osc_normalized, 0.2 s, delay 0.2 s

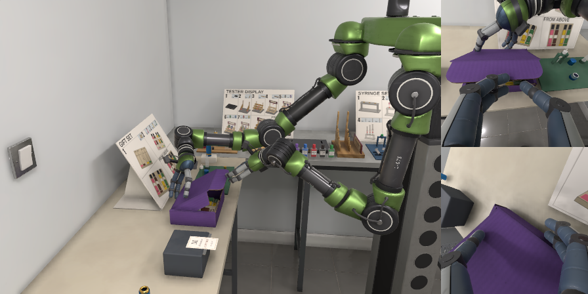R 725 -58 928, 21 52 -83, 42 -81 -41, 101, tips 0 -60 145, 12 58 146, -12 58 147. L 534 -65 992, 76 -30 -58, -37 -93 -1, 17, tips 0 17 145, 12 -16 147, -12 -16 147. Base. Camera 653 1132 1531, -6 -94 -34, -100 7 -2

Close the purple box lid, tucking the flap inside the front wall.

[0.000, 0.000, 0.000, 0.000, 0.000, 0.000, -0.56, 0.000, 0.000, 0.000, 0.000, 0.000, 0.000, 0.000, 0.000, 0.000, 0.021, -0.002, -0.084, 0.009, 0.043, -0.002, 1.00, 0.000, -0.037, -0.019, 0.000, 0.025, -0.010, 0.000, 0.026, -0.013, 0.000, 0.000, 0.000]
